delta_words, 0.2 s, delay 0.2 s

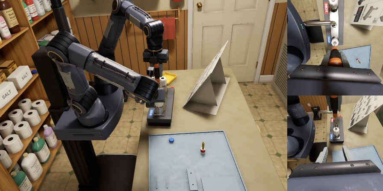R -19 583 810, 6 71 70, 100 0 -9, 48. L 10 568 1001, 0 100 1, 96 0 -29, 29. Base. Camera 867, -6 57 82, 100 10 0

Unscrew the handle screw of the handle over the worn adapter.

R right 0 L down 1 near 1 cw 56 close 29 B500500500
